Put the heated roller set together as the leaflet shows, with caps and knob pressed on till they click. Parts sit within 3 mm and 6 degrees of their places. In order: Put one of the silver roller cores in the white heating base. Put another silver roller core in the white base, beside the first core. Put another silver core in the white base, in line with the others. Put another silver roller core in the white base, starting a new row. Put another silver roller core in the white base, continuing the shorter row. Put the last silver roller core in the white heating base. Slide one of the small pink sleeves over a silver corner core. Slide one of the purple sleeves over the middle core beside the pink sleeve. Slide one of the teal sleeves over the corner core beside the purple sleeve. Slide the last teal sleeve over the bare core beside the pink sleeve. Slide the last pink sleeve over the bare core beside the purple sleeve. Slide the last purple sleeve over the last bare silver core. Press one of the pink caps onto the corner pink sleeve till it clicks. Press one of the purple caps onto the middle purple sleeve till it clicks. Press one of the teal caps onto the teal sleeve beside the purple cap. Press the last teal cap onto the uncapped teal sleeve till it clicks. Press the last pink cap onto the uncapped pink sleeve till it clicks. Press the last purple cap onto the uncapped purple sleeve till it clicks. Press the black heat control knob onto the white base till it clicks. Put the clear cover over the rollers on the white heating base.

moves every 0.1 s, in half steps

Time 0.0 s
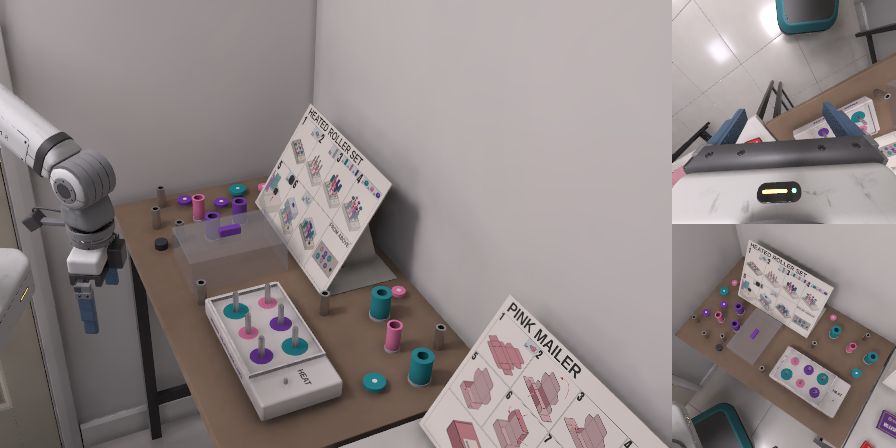C534 R416702486500600500501500600110e338614528

hold
B503500502
B510500506
B519500513
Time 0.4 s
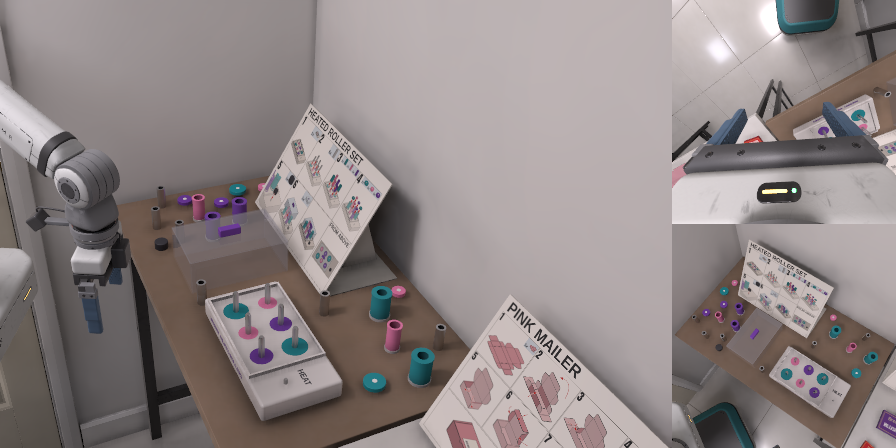C534 R418701486500600500501500600110e340614528

B527501521
B535501529
R502500501 B541501534
B546502538
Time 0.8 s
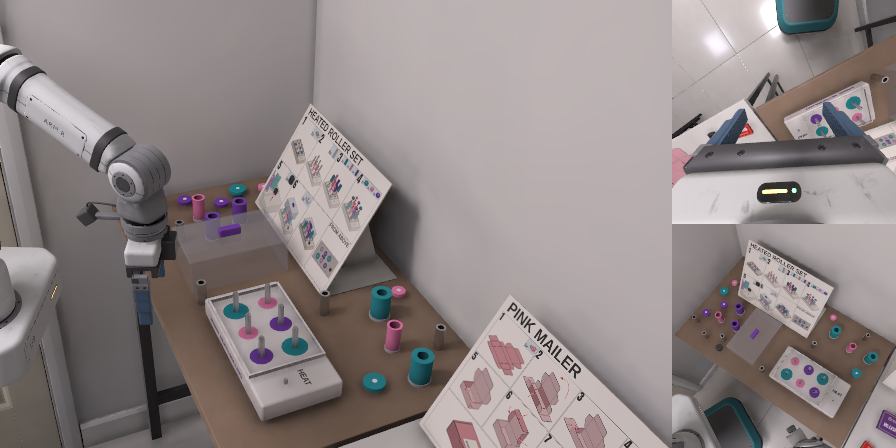C534 R437701493500600500495500600110e355614530

B548502540
B547503542
B544504541
B539504535
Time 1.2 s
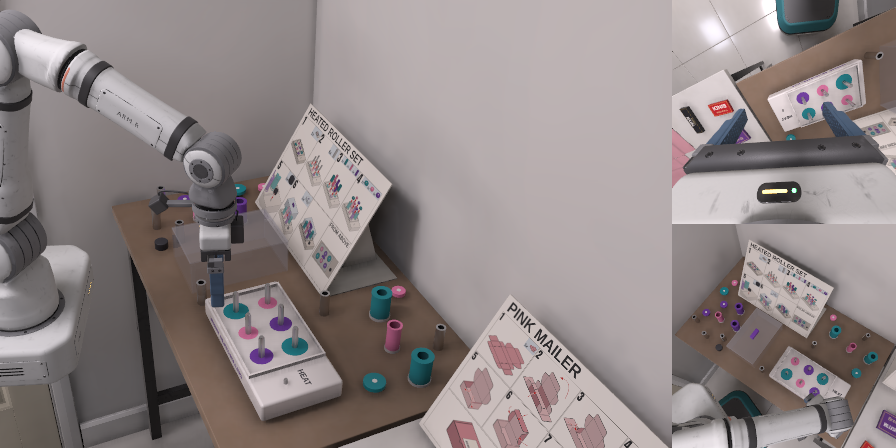C534 R462702506500600500486500599110e376614534

B531505526
B523506515
B514507503
hold
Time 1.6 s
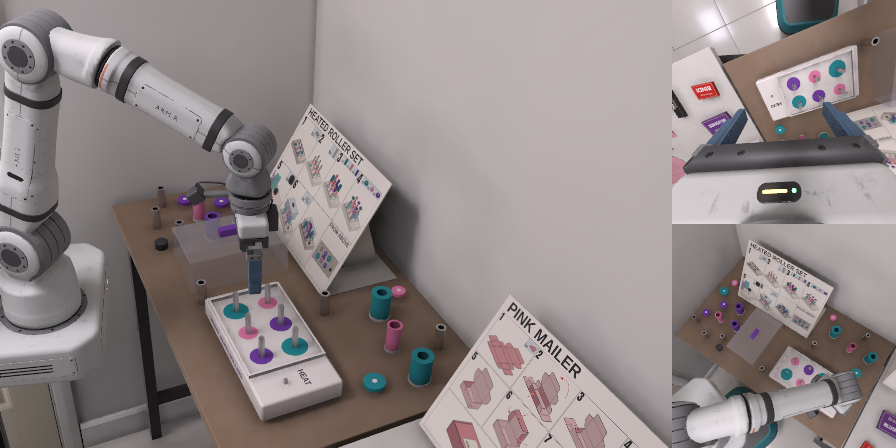C534 R472702513500600500480500598110e387614537

R497498498
hold
hold
hold
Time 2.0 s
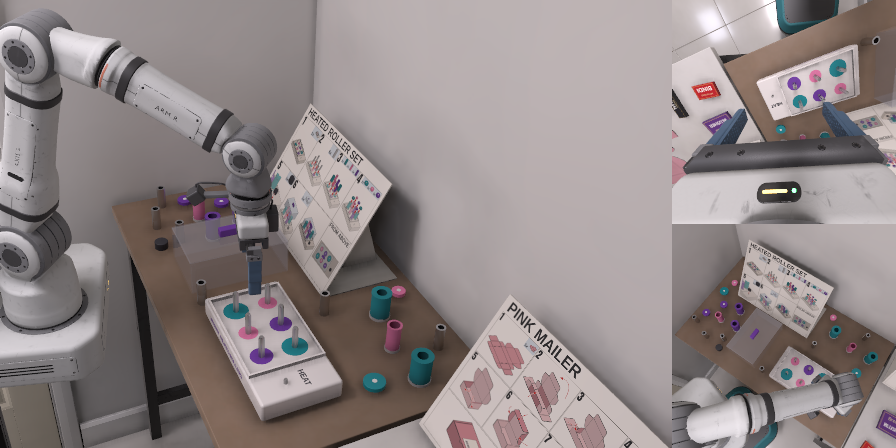C534 R472702513500600500481500598110e387614537

hold
hold
hold
hold
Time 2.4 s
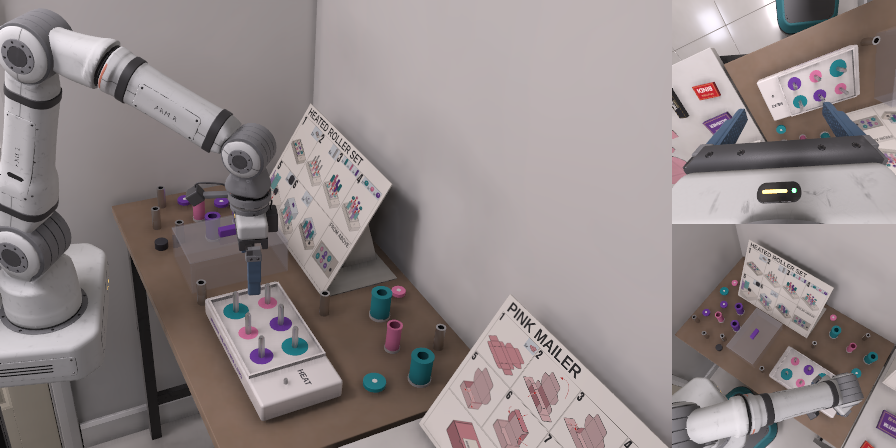C534 R472702512500600500481500598110e387614537

R514522524500496500500 B500500500
R531546549500492500460
R545560565500490500460
R545564570500488500460
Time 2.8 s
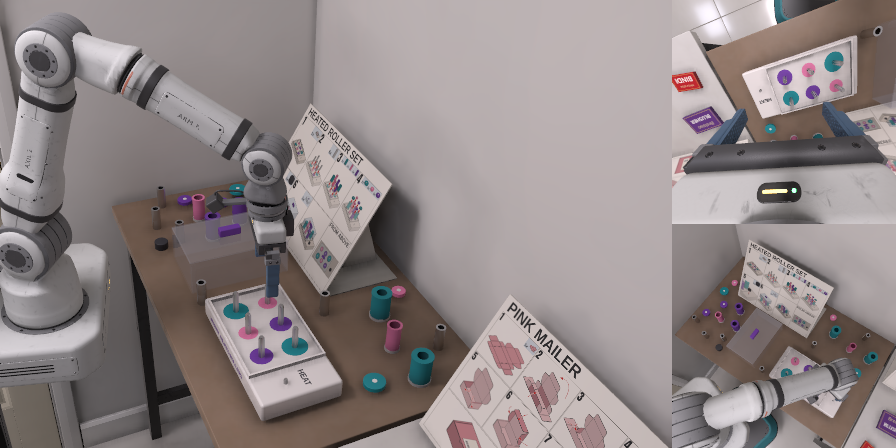C534 R479712523500600500475500597105e394615538

R542566573500488500500
R545568573501488498460
R545568573501488498460
R545566573501488498460
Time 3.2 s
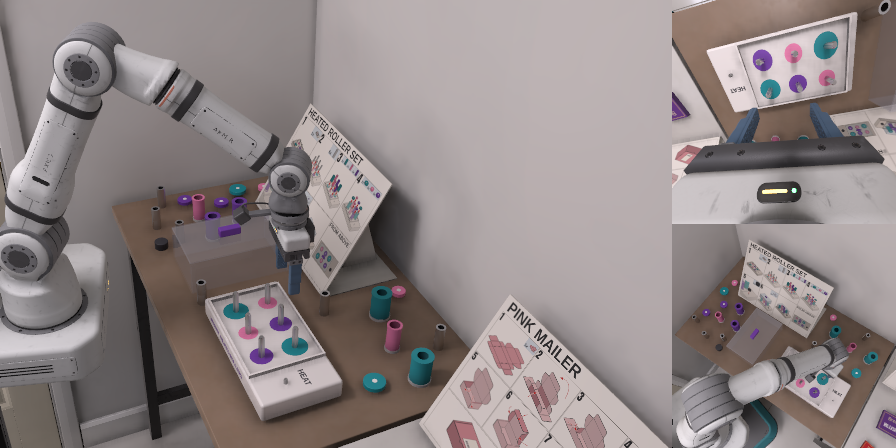C534 R488726539499600500466500594069e407620541

R547566574501488498464
R547568574500488500500
R545566573500490500500
R545566573501490498500
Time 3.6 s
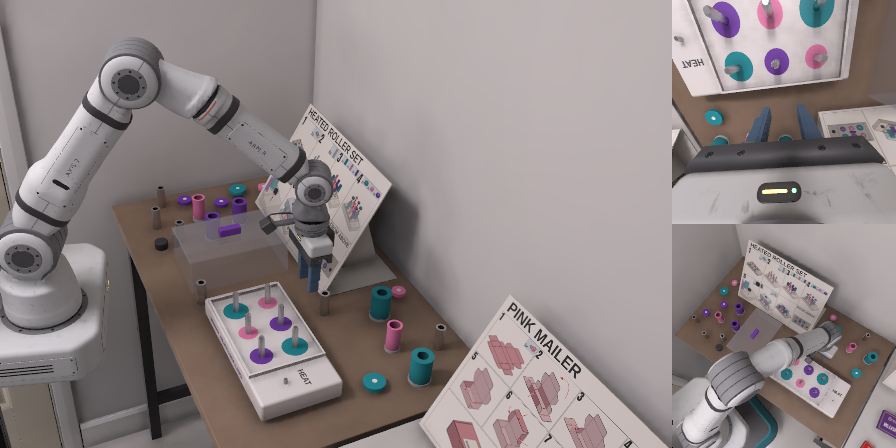C534 R498741556499600499458500591037e421627548

R545564570501488498500
R541560565501488498500
R530544546501492498500
R516524525
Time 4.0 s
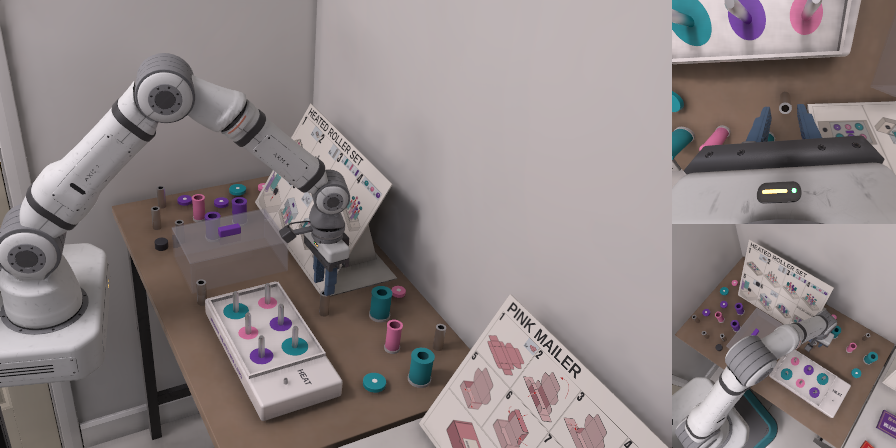C534 R505753568500600499452500588037e432637555

R505508509
hold
R500500500
R500500500
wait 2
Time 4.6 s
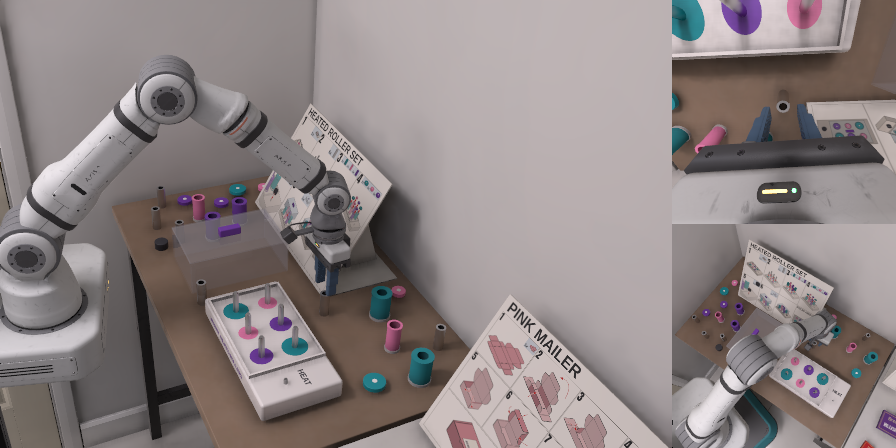C534 R506753568500600500452500588037e433638555

R500512497
R501526496500498500500
R501538498
R500542500500500500500
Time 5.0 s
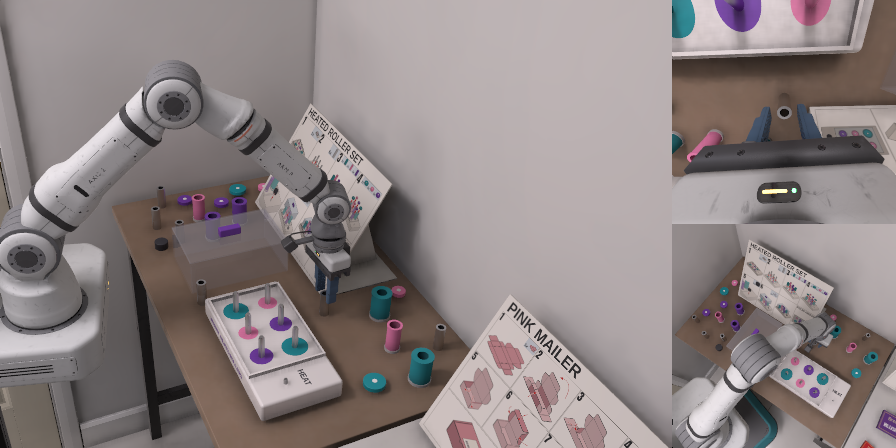C534 R506759568500600500451500587037e436640555

R500534500
R501520498
R500508500
hold
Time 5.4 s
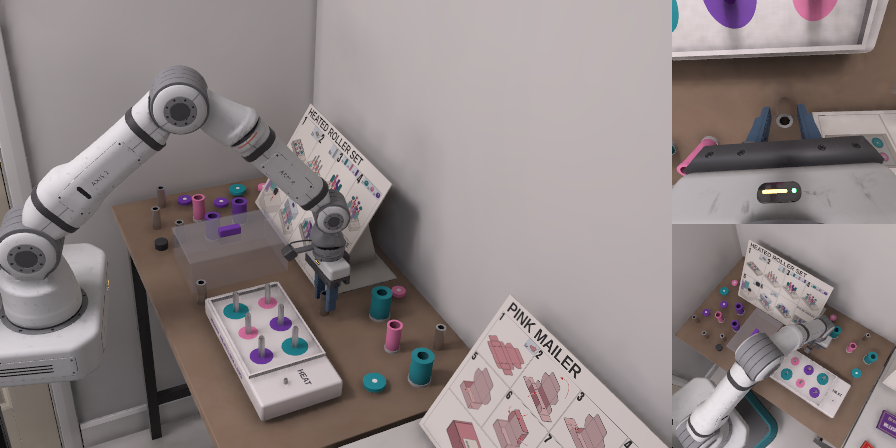C534 R506764568500600500451500587037e438642556

hold
R498500499500500500463
hold
hold
hold
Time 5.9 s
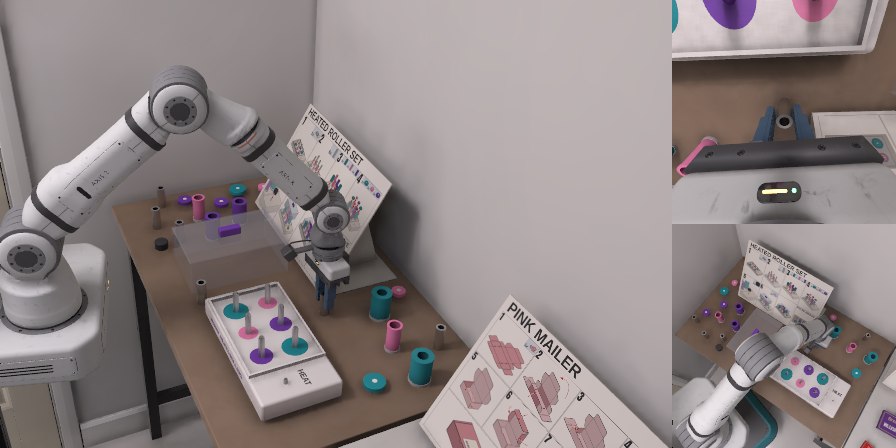C534 R506764568500600500451500587020e438642556

hold
hold
hold
hold
R493466499
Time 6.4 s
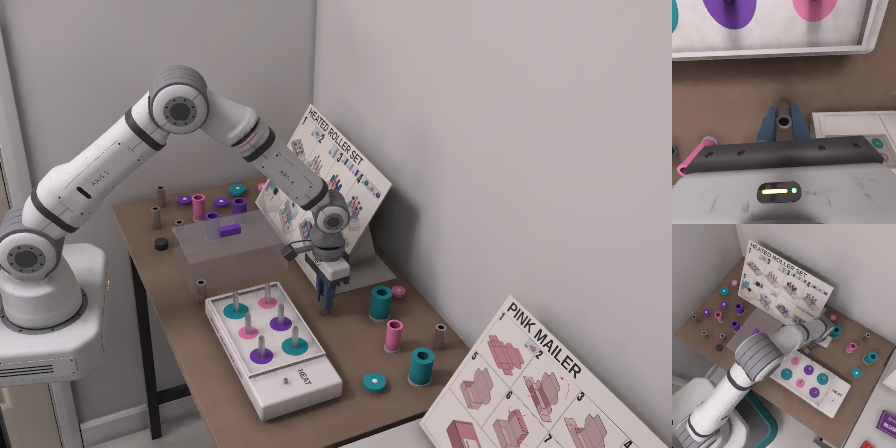C534 R506763568500600500451500587019e438642556

R482432497
R456416491500502500500
R437422487500504500500
R424430484500504500500
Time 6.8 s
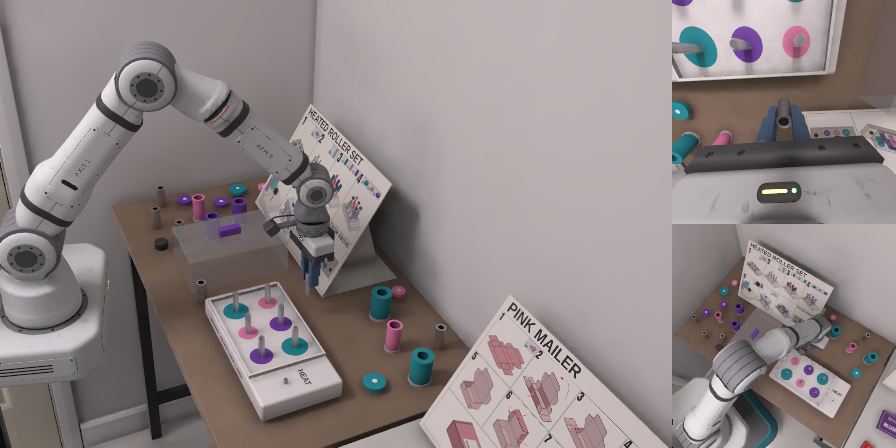C534 R496746566501600500453500588019e426631554

R417436484500504503500
R412446483500504503500
R417460484499504502500
R443484489
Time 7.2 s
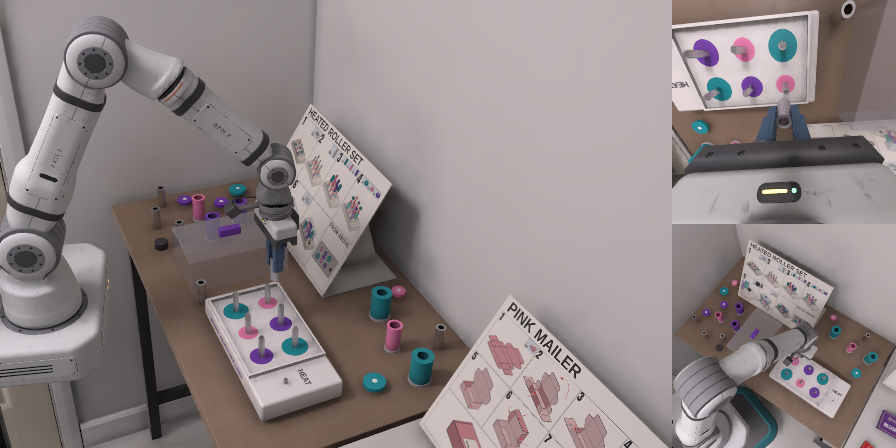C534 R478736562501600500456500590019e407620550

R471504495
R491510498
R497506500
R498502499
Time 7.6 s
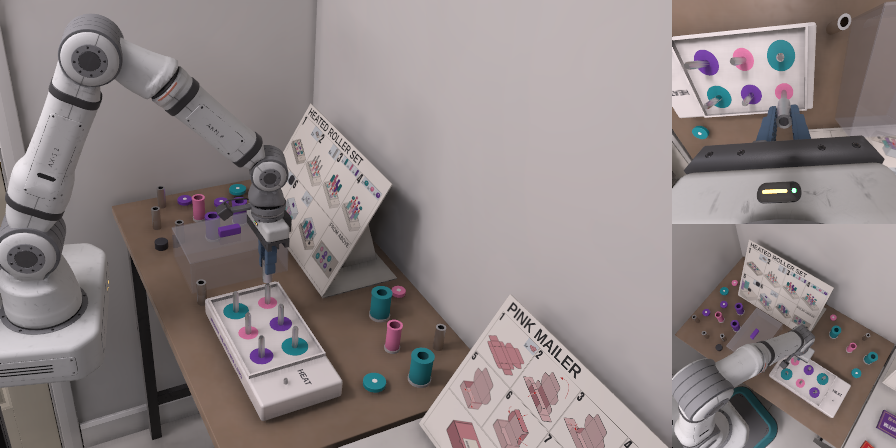C534 R476737562500600500456500590019e405619550

hold
hold
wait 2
R500506500500502500500
R500512500
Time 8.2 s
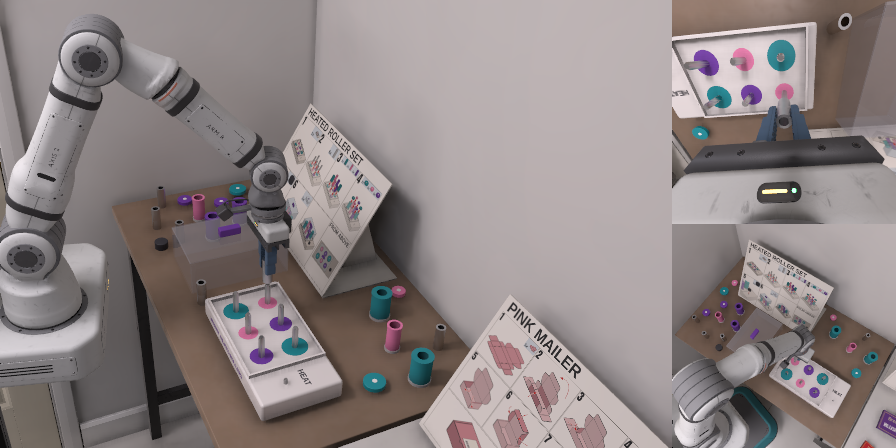C534 R476738561500600500456500590019e405619550

R500516500
R500516500
R500520500
R500528500
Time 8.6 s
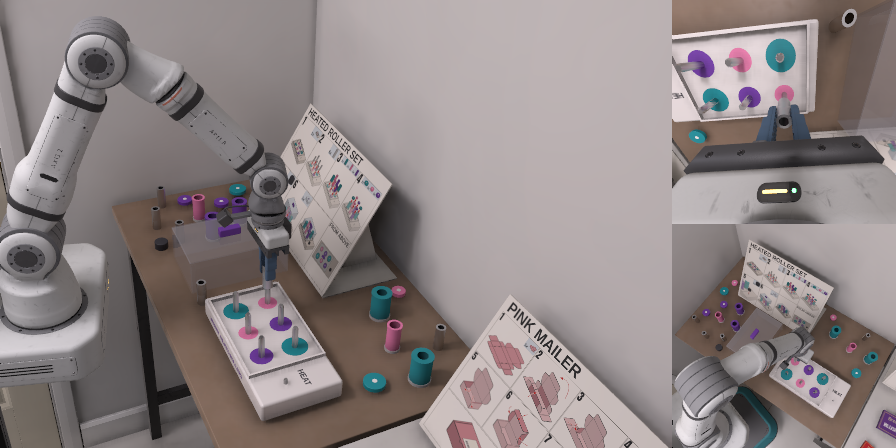C534 R476742562500600500456500590019e408620550

R500538500
R500540500
R500536500
R500528500
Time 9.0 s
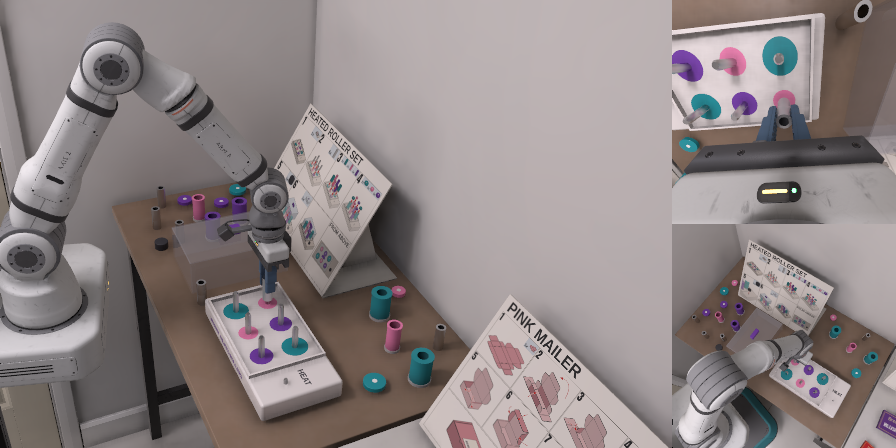C534 R476750562500600500456500590019e413623551

R500516500
R500506500
R500502500
hold
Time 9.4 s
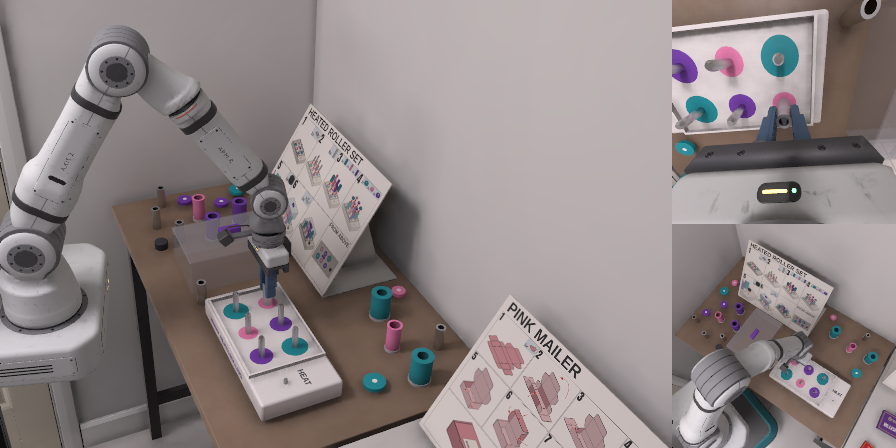C534 R476752562500600500456500590019e415624551

hold
R500502500502500501513
hold
hold
R500500500
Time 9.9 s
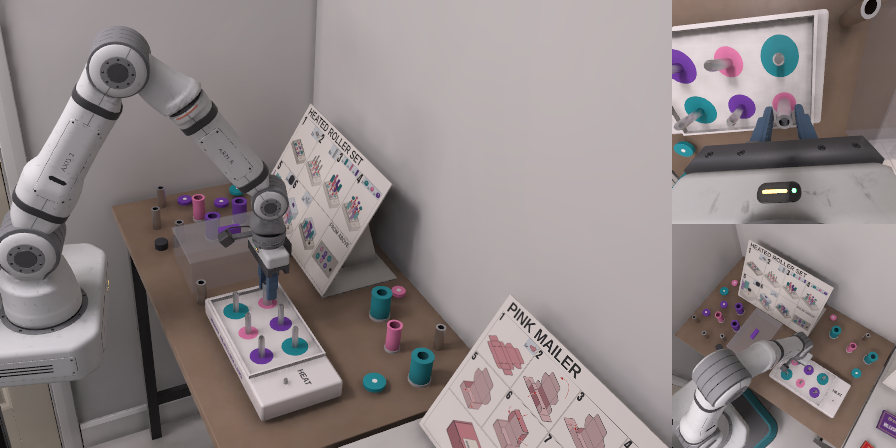C534 R476753562499600500456499590032e415624551

hold
hold
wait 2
R500462500
R495426504500500500505
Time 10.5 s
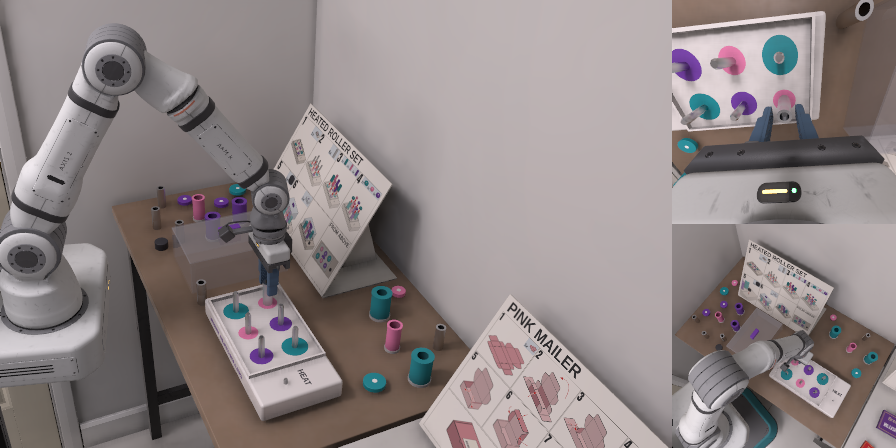C534 R476747562499600500456499590032e413623551

R480414520
R465428542
R448454564500498500500
R435478578
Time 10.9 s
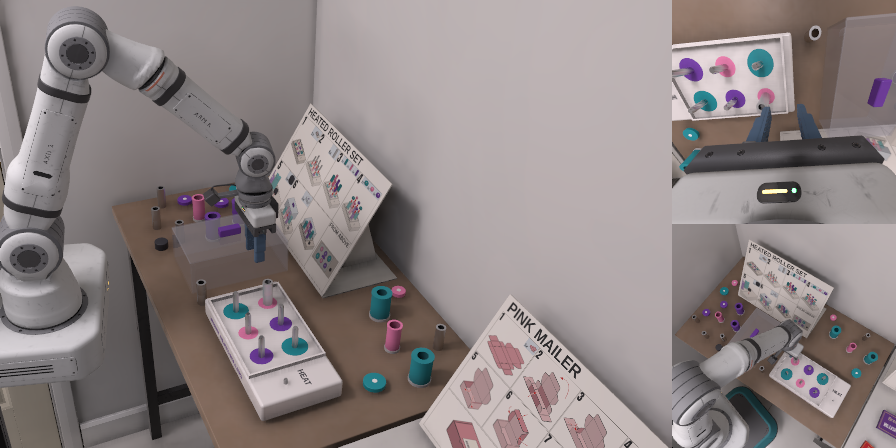C534 R467734572500600500456500590037e399617552

R430498585500498500500
R431510586
R431518586502498501500
R430518587502498501500
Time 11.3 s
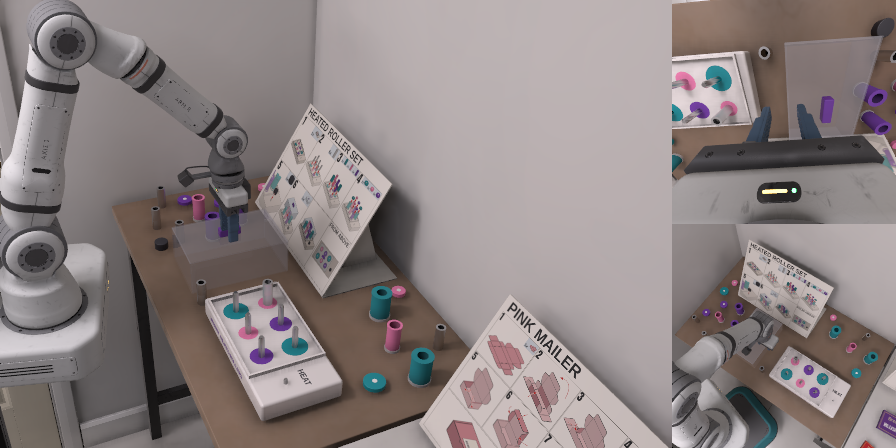C534 R451736590500600500455500589037e391615556

R428518586502498501500
R428518586502498501500
R430520585502498501500
R431520586
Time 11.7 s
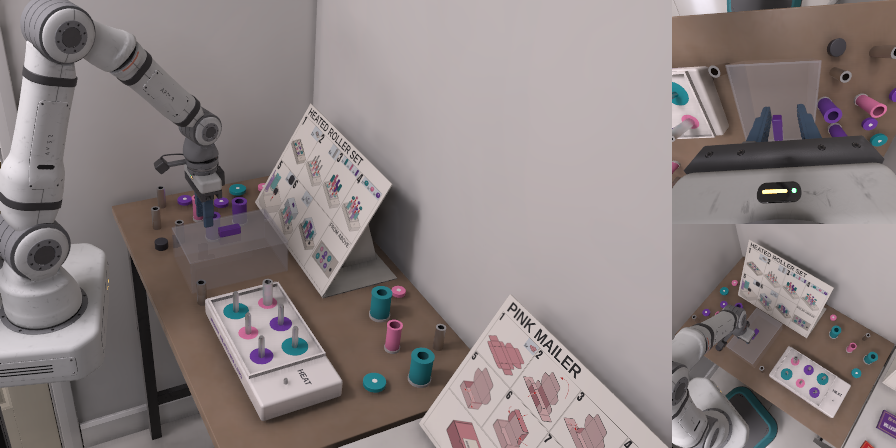C534 R436740609500600500453500588037e388616562

R431524586502498501500
R431530586
R437542578502498501500
R446550567
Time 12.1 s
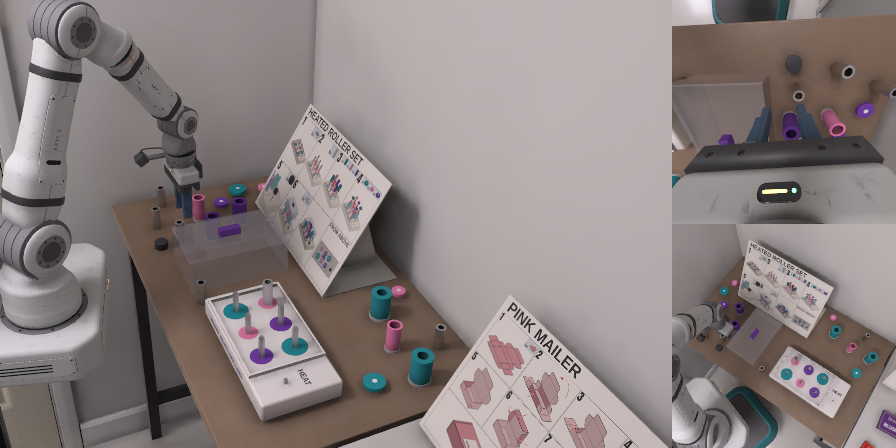C534 R421747626500600499452500588037e388618573

R465546542
R487534517
R498518503
R500506503
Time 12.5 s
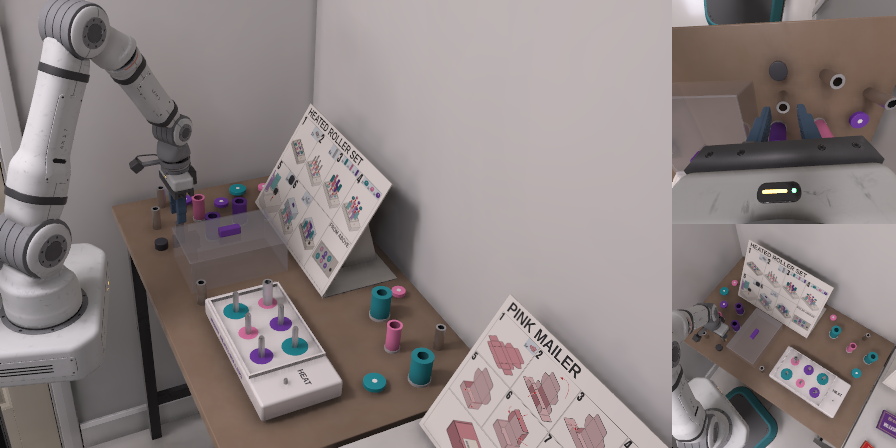C534 R418753629500600500452500588037e389621580

R499502502
hold
hold
hold
R501512498
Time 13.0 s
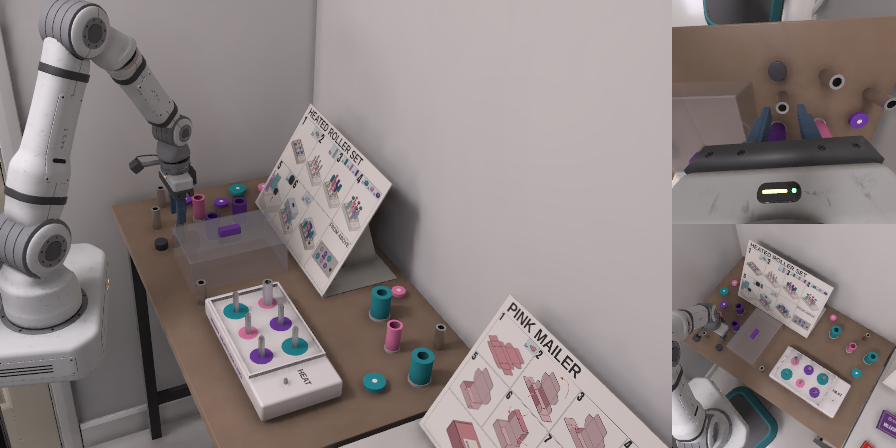C534 R418754630500600500452500588037e389621581

R501526496
R502536497498498499500
R501538498
R500530500
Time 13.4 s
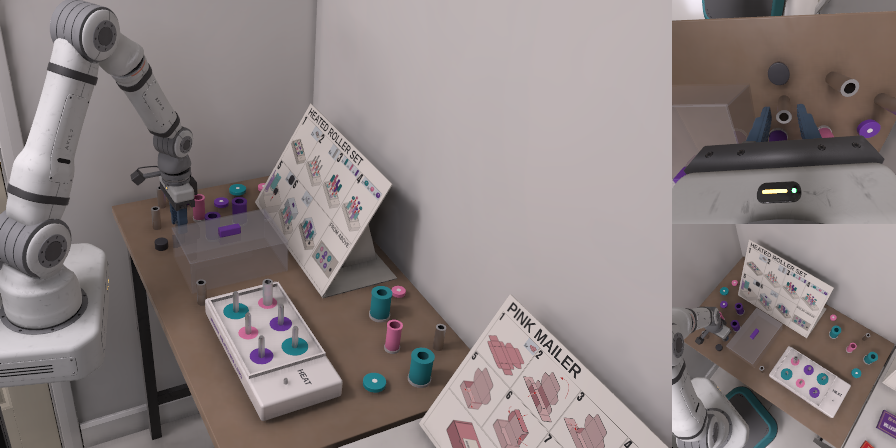C534 R418761629500600499451501587037e392624585

R500518500
R498508499
hold
R500500500
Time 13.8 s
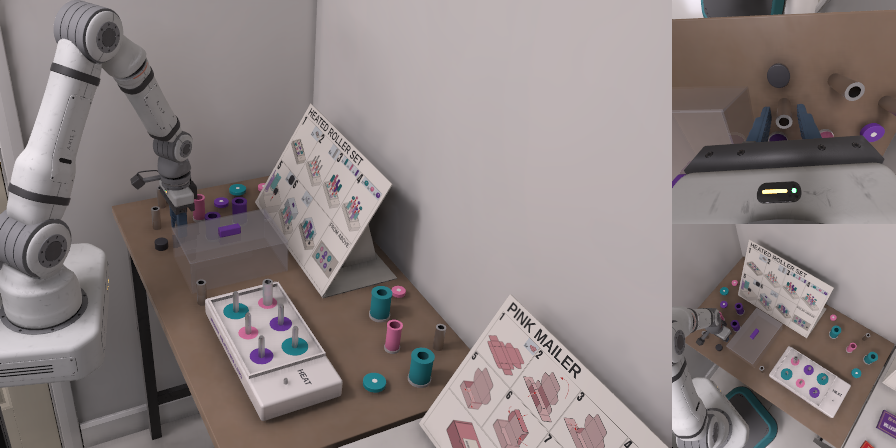C534 R418763629500600500451500587037e393625587

R502500501500500500463
hold
hold
hold
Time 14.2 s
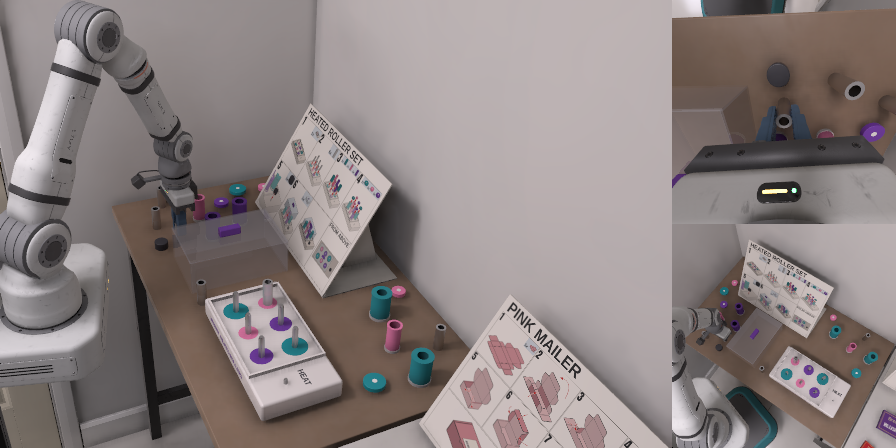C534 R418763629500600500451500587020e393625587

hold
hold
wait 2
R500460497
R505422491
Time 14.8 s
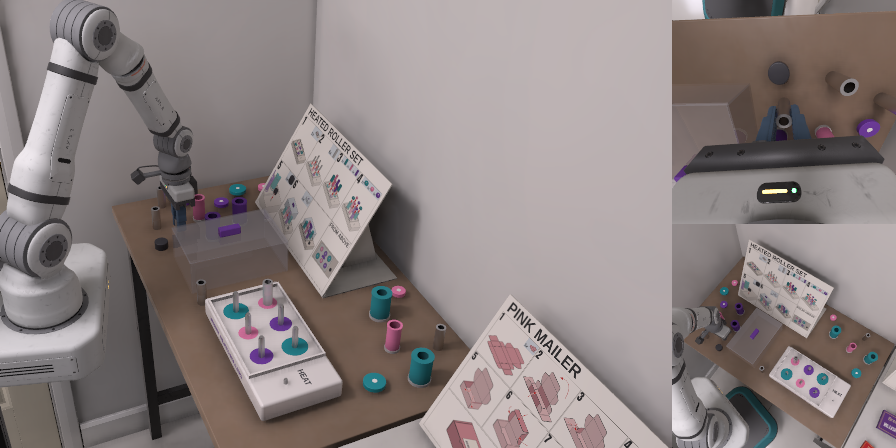C534 R419758629500600500451500587019e392624585

R516404477
R528404464500502500500
R542416446
R552432429
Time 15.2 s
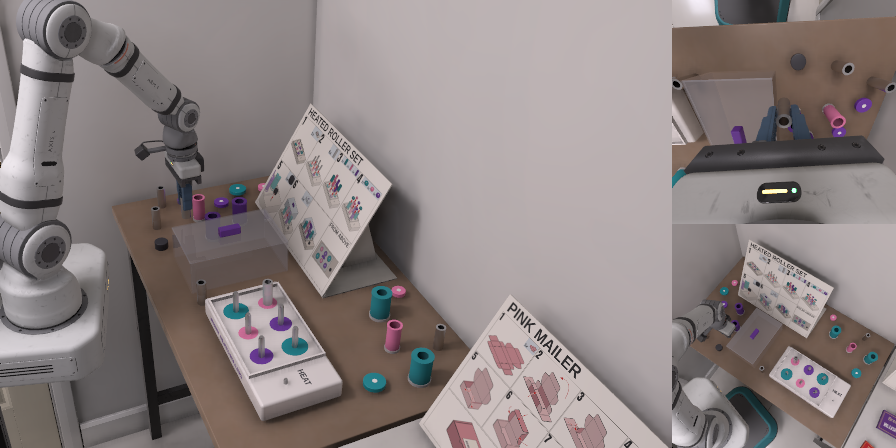C534 R426738619500600500452500588019e385616568

R560450420
R566464415500502500500
R568478411
R570488410498502499500
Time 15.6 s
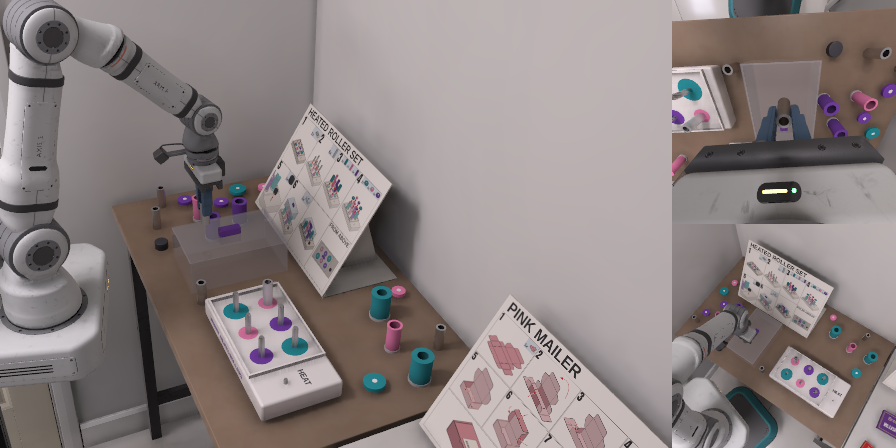C534 R440731601500600501453499588019e383614557

R570496410
R571500408
R571504408497502500500
R571506408
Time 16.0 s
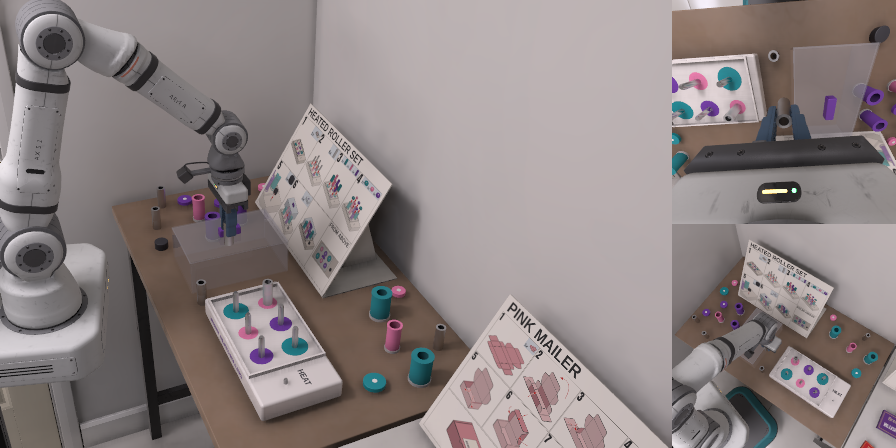C534 R456731582499600501454499589019e388614553

R569510407498502499500
R569510407
R571510408
R571512408498502499500
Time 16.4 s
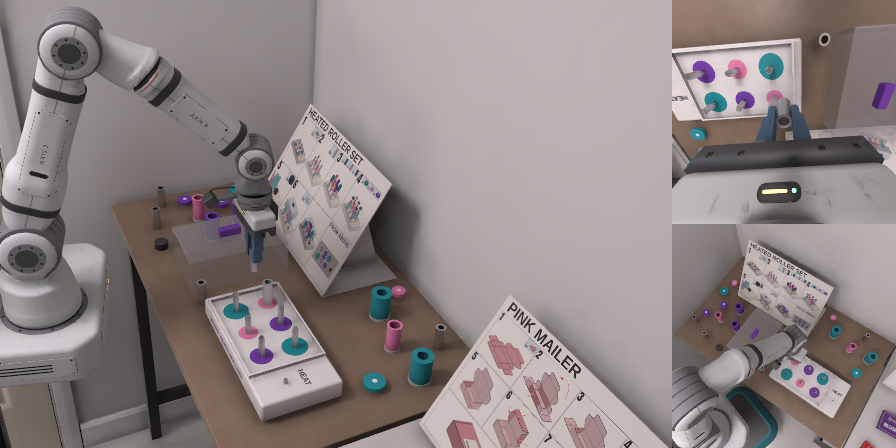C534 R471733562499600501455499589019e397616549

R570514410
R566516415
R549516437
R528516464
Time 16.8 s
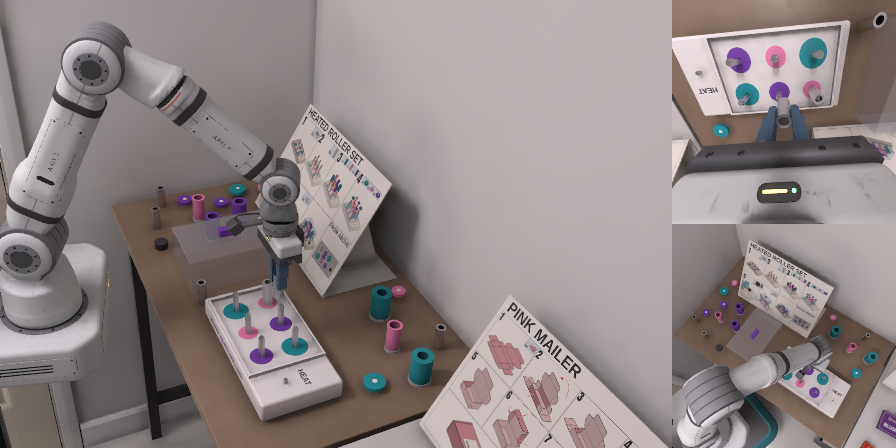C534 R483736547500600501456499590019e408620545

R512512484
R504506495498502499500
hold
hold
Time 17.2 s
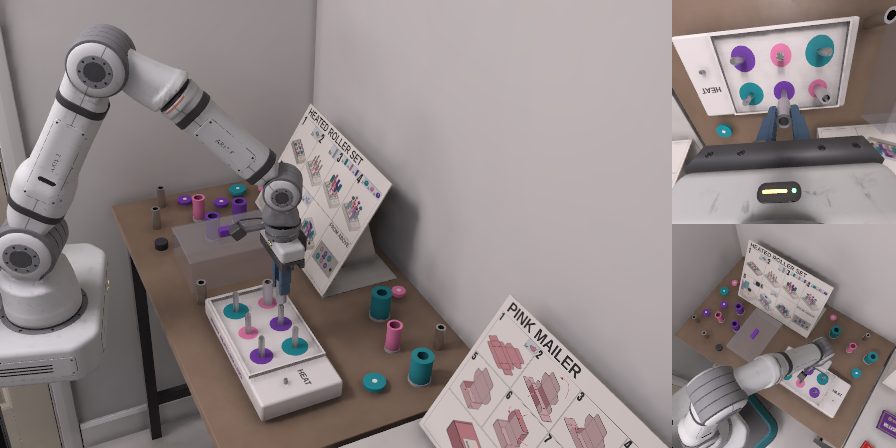C534 R484737545500600500456500590019e410621544

R500502500
hold
R500500500
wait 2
R500506500
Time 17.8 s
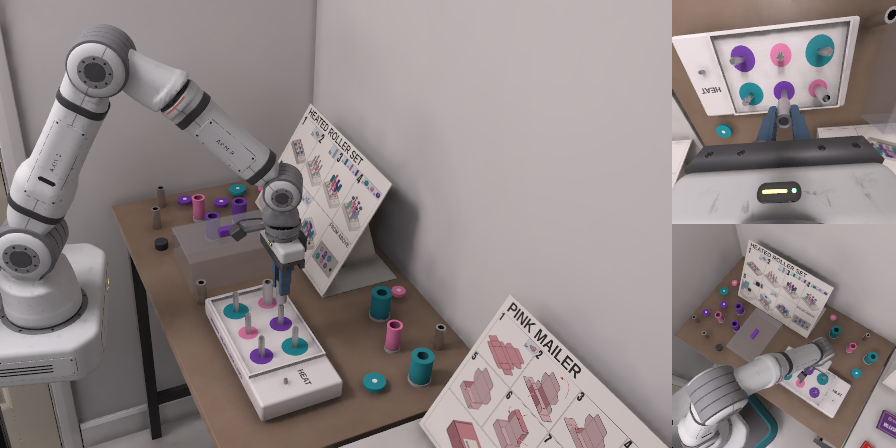C534 R484737545500600500456500590019e410621544

R500514500
R500516500
R500516500
R500522500
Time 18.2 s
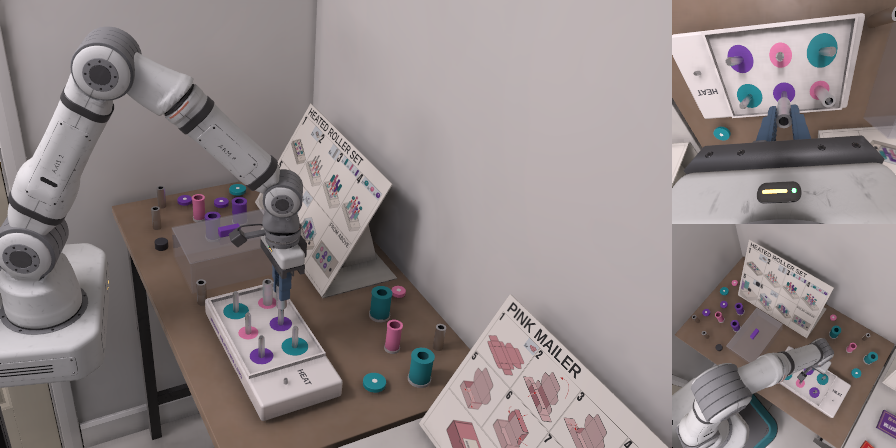C534 R484741545500600500456500590019e412622544

R500528500
R500536500
R500540500
R500536500
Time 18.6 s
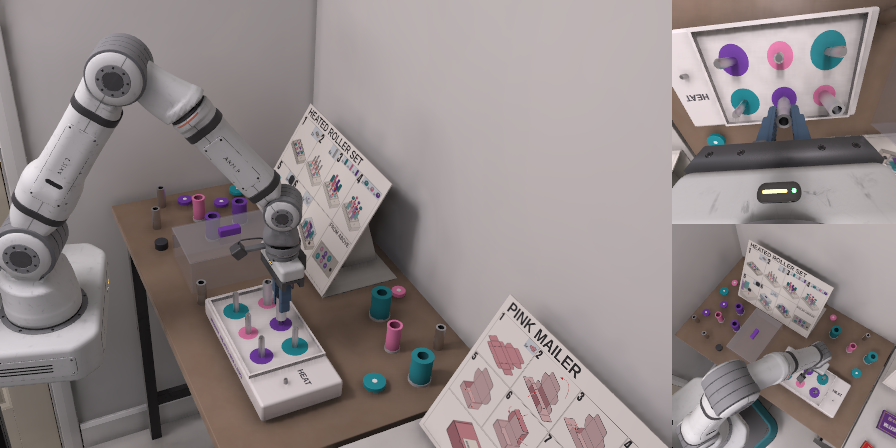C534 R484749545500600500456500590019e417625544

R500528500
R500516500
R500508500
hold
hold
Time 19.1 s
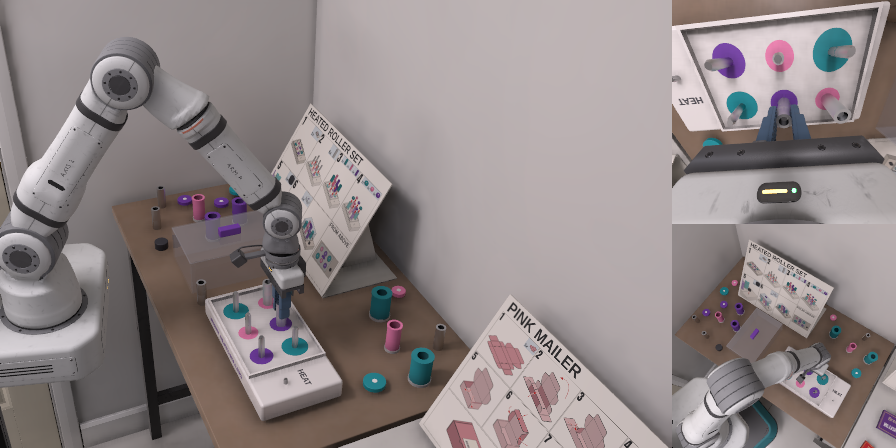C534 R484752546500600500456500590019e419626544

R500502500499500502513
hold
hold
hold
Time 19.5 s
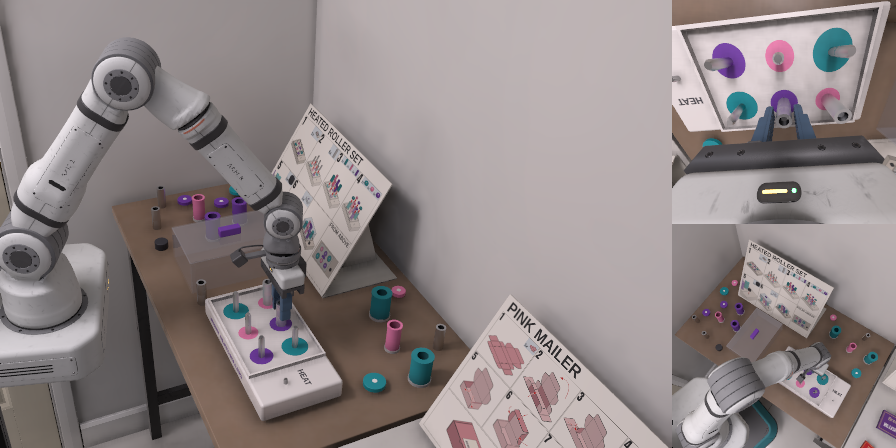C534 R484752546499600500456500590032e420626544

hold
hold
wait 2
R497462500
R495426504500498500505
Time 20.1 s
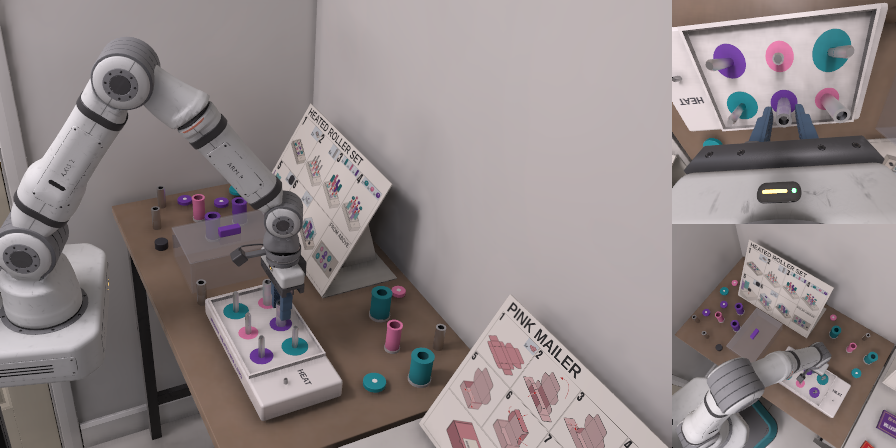C534 R484750546499600500456500590032e418625544

R480416523
R464426543
R448448564
R436470577
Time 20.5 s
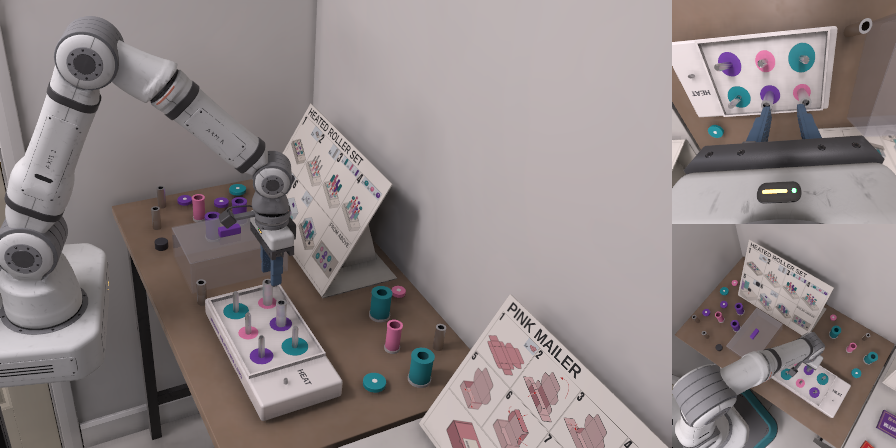C534 R476734554500600499456500590037e403618547

R432486584
R431498586502498501500
R430506585
R430510585
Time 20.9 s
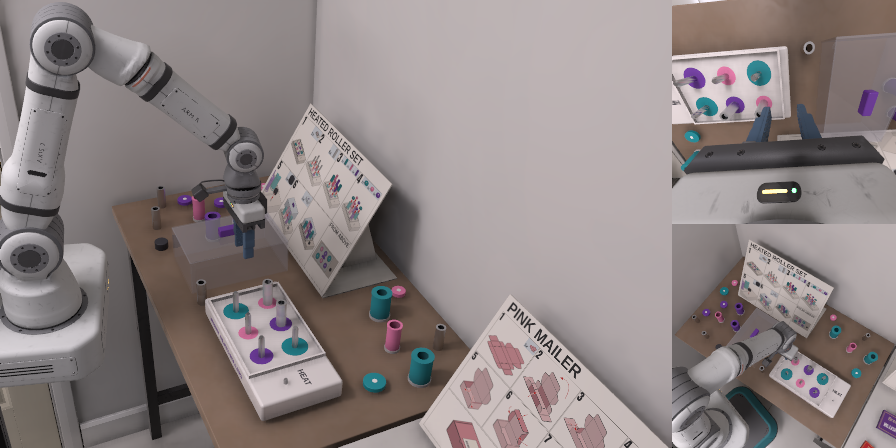C534 R461733572500600499455500589037e393615551

R430514587
R430518587502498501500
R431520586
R430522585
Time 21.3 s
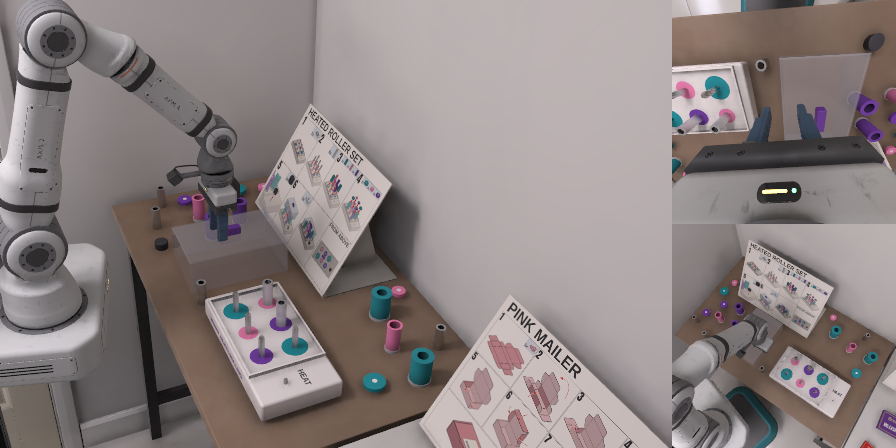C534 R446736591500600499454500589037e387614556

R430522585502498501500
R430524585
R432524584
R432524584
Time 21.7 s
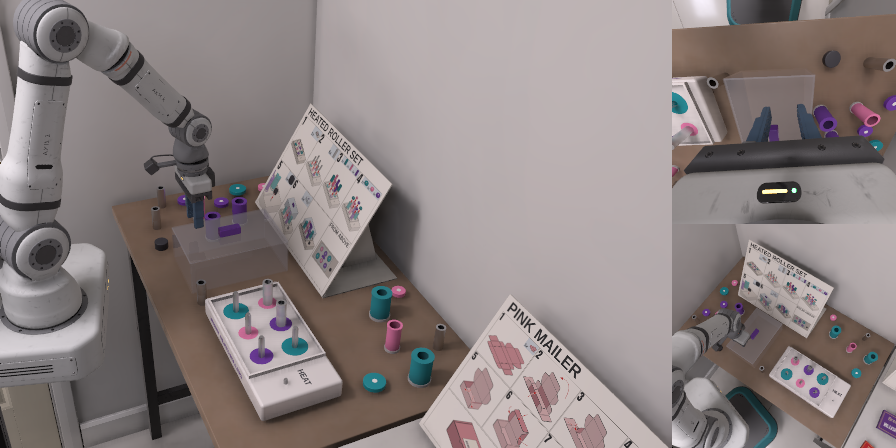C534 R430741608500600499453501588037e386615563

R431526586503498500500
R431526586
R430526585
R431526586
